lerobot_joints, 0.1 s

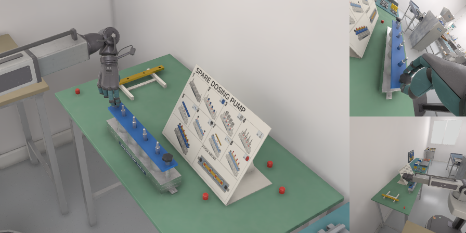R joints -8 89 169 -31 -110 121, 656 -11 139, 1 -1 -100, -47 -88 0, 26, tips 14 26 122, 24 67 123, 6 67 123, -8 29 64, -17 31 57. Torso joints 695. Base. Camera 146 -1387 1220, 38 68 -63, 87 -49 -1
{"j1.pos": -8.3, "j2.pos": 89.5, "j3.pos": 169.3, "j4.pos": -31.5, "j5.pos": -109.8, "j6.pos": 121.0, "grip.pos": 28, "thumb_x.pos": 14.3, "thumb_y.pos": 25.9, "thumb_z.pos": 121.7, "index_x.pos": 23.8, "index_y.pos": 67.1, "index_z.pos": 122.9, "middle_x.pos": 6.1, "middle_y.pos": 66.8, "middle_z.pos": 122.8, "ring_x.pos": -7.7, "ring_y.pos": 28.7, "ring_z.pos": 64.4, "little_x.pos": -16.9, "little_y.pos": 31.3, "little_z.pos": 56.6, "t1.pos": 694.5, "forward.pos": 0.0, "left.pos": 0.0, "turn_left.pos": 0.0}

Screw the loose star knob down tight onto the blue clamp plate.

{"j1.pos": -8.2, "j2.pos": 89.5, "j3.pos": 169.9, "j4.pos": -31.4, "j5.pos": -109.9, "j6.pos": 120.8, "grip.pos": 13, "thumb_x.pos": 15.3, "thumb_y.pos": 33.8, "thumb_z.pos": 119.7, "index_x.pos": 23.0, "index_y.pos": 63.1, "index_z.pos": 121.9, "middle_x.pos": 6.2, "middle_y.pos": 62.8, "middle_z.pos": 121.8, "ring_x.pos": -7.9, "ring_y.pos": 29.0, "ring_z.pos": 63.1, "little_x.pos": -16.4, "little_y.pos": 31.3, "little_z.pos": 57.4, "t1.pos": 694.5, "forward.pos": 0.0, "left.pos": 0.0, "turn_left.pos": 0.0}
